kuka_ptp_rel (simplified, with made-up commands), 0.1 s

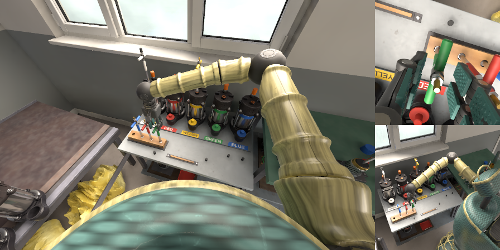R joints 98 8 73 99 -84 -73 -75, 624 201 217, -1 -1 -100, 27 96 -1, 40. Torso joints 655. Base. Camera 127 2 819, 64 2 -77, 3 -100 0

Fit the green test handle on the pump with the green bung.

PTP_REL {A1 -0.32, A2 -0.02, A3 -0.18, A4 -0.10, A5 -0.33, A6 0.18, A7 0.01}
